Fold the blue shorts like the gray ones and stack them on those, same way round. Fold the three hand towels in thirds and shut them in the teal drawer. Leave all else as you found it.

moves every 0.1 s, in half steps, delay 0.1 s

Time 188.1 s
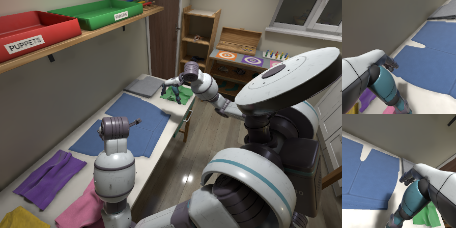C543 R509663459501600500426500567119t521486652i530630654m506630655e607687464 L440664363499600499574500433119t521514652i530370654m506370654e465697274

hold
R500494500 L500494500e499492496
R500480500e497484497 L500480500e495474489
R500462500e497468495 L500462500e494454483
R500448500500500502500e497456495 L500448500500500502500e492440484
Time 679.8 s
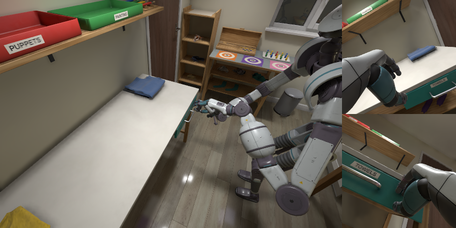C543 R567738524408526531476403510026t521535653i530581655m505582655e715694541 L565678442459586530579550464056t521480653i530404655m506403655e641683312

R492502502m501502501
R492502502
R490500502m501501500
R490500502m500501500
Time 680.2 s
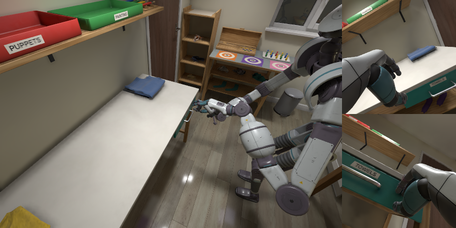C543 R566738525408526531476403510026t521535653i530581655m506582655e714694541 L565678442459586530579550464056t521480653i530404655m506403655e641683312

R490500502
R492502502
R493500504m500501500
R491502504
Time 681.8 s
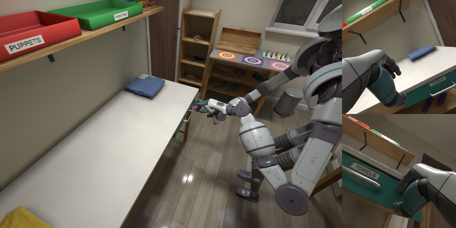C543 R568738524408526530476404511034t521531653i530585655m505587655e716694541 L565678442459586530579550464060t521482653i530402655m506401655e641683312

R533492485497500495500t500498500i500502500 Lt500501500i500499500m500499500
R538486486496500493500t500495500i500505500m500504500 Lt500505500i500495500m500496500
R543482483496498493500t500499500i500501500m501500500 L502500500t500501500i500499500m500499500
R544478485498498492500t500497500i500503500m501503500 Lt500504500i500496500m500496500
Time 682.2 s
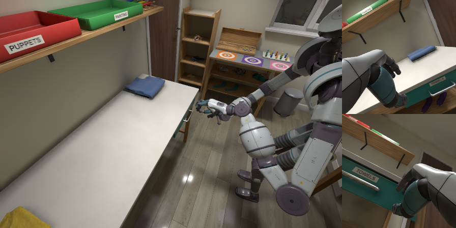C543 R574737521409530530473405513039t521528653i530588655m505588655e723693543 L565678442459586530579550464064t521484653i530399655m506399655e642683312

R541476483498500492500t500499500i500501500m500501500 Lt500501500i500499500m500499500
R536474487496500493500t500496500i500504500m500505500 Lt500505500i500496500m500496500
R532472488496500493500t500499500i500501500m500501500 Lt500501500i500499500m500499500
R527470491496500493500t500496500i500503500m500503500 Lt500504500i500496500m500496500
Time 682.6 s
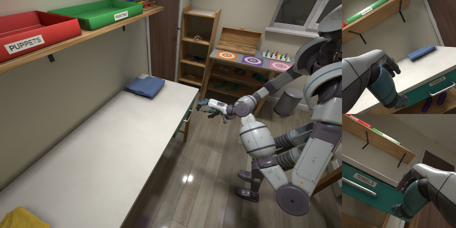C543 R583732518411536528467407515044t521526653i530591655m506591655e732691546 L565678442459586530579550464070t521487653i530396655m505396655e642683312

R523468492496500491500t500499500i500501500m500500499 L502500500t501501500i500499500m500499500
R521462495495500489500t500496500i500504500m500504500 Lt501504500i500496500m500496500
R519456495495498489500t500499500i500501500m500501500 Lt500501500i500499500m500499500
R519454495495498489500t501496500i500503500m500504500e523474527 Lt500504500i500496500m500496500
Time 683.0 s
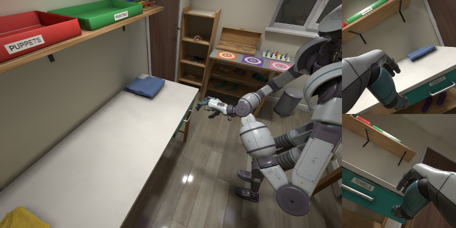C543 R589725516415545527459411519051t521522653i530594655m506594655e741686551 L566678442459586530579550464078t522491653i530393655m505393655e642683312

R518452497495500489500t501499500i500501500m500501500e519474526 Lt500501500i500499500m500499500
R516452498495500489500t500496500i500504500m500504500 L502500500t500505500i500496500m500496500
R514454498495500489500t500499500i500501500m500501500 Lt500502500i500499500m500499500
R514456498495500489500t500496500i500504500m500504500 Lt500505500i500496500m500496500
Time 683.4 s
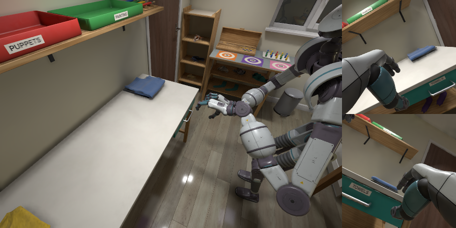C543 R592715515419552525452415522057t521519653i530597655m506597655e745681556 L566678442459586530579550464084t521494653i530390655m505390655e642683311

R512460497495500489500t500499500i500501500m500501500 Lt500501500i500499500m500499500
R508466500495500489500t500496500i500504500m500504500 Lt500504500i500496500m500495500
R506472499495500489500t500499500i500501500m500501500 Lt500501500i499499500m500498500
R504478499496500493500t500496500i500504500m500504500 Lt500505500i499496500m501495500
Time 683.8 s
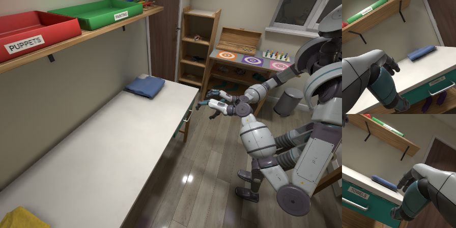C543 R595707515423560523445420525062t521517653i530600655m506600655e746678559 L566678442459586530579550464091t521497653i530387655m505386655e642683311

R504482499497500495500t500499500i500501500m500501500 L502500500t500502500i500499500m501499500
R504486499t500495500i500504500m500504500e495490514 Lt500505500i500495500m500496500
R502486500499500496500t500499500i500501500m500501500e495490512 Lt500501500i500498500m500499500
R501488498499500496500t500495500i500504500m500504500 L500498498t500504500i500495500m500495500
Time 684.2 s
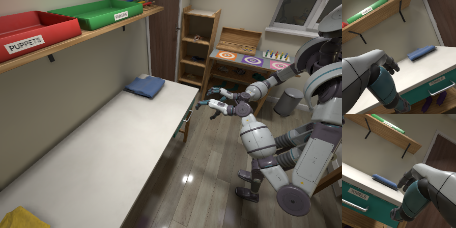C543 R596704515426563522442423526069t521514653i530603655m506603655e746676562 L566678442459586530579550464098t521502653i530383655m506383655e642683311

R501488498499500496500t500499500i500501500m500501500 L500498498t500501500i500498500m500498500
R502492500499500496500t500495500i500504500m500504500 Lt500505500i500495500m500495500
R500490500497500497500t500499500i500501500m500501500 L502500500t500502500i500499500m500498500
R500494500497500497500t500495500i500504500m500504500 Lt500505500i500496500m500495500
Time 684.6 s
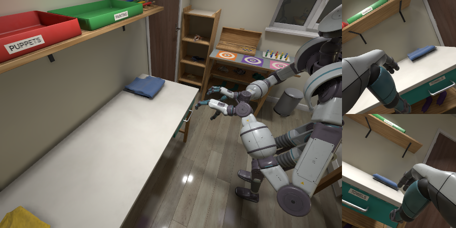C543 R596702514427565521440425527075t521510653i530606655m506606655e745675563 L566678442459586530579550464107t521506653i530378655m506379655e642682311

R500496500t500493500i500507500m500507500 Lt500506499i500494499m500493500
R500498500500500498500t500490500i500510500m500510500 Lt500507499i500493499m500492500
Rt500489500i500511500m500511500
Rt500489500i500511500m500511500
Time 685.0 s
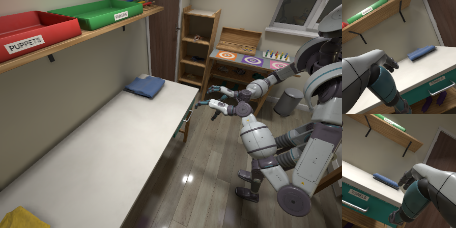C543 R596701514428567520439426528088t521504653i530613655m506613655e745675563 L566678442459586530579550464119t521511652i530372654m506372655e642682311

Rt501489500i500511500m500511500
Rt501490499i499506500m500511500
Ri500506499
Rt500497499i500503499
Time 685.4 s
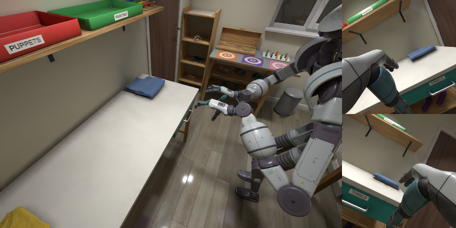C543 R596701514429567520439426528117t521489653i530627654m506627655e745675563 L566678442459586530579550464119t521513652i530372654m506370655e642682311

hold
hold
hold
hold
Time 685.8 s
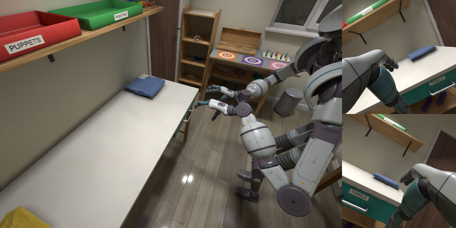C543 R596701514429567520439426528119t522486652i530627654m506630655e745675563 L566678442459586530579550464119t521513652i530372654m506370655e642682311

hold
hold
hold
hold
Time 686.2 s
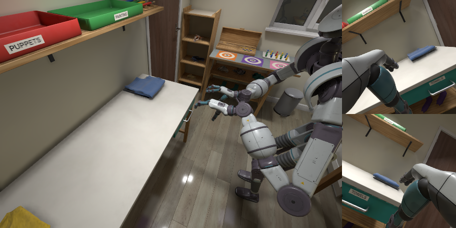C543 R596701514429567520439426528119t522486652i530627654m506630655e745675563 L566678442459586530579550464119t521513652i530372654m506370655e642682311

hold
hold
hold
hold
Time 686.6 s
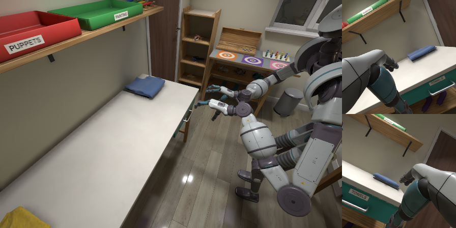C543 R596701514429567520439426528119t522486652i530627654m506630655e745675563 L566678442459586530579550464119t521513652i530372654m506370655e642682311

done
